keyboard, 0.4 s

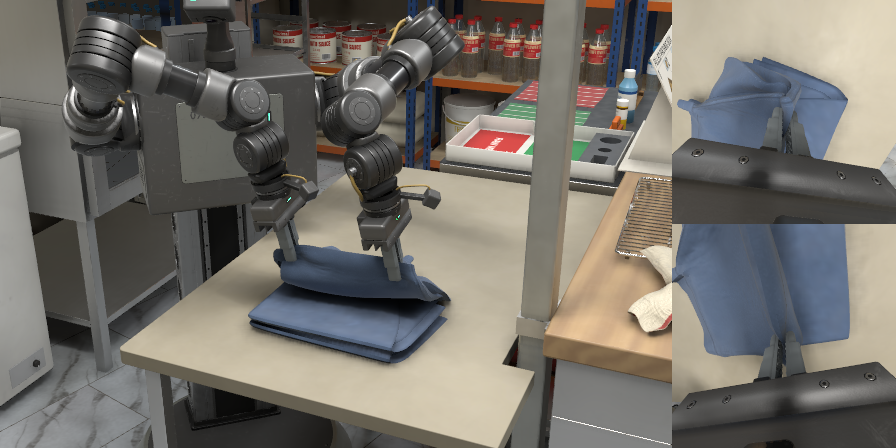R -88 690 1472, 22 97 6, -41 14 -90, 7. L 93 690 1390, 20 98 7, -41 14 -90, 7. Base. Camera 1628, -1 40 92, 100 1 0

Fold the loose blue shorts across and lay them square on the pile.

R> a12 f22 s27 i2 l1 x2 L> a12 f21 s26 i2 l1 x2
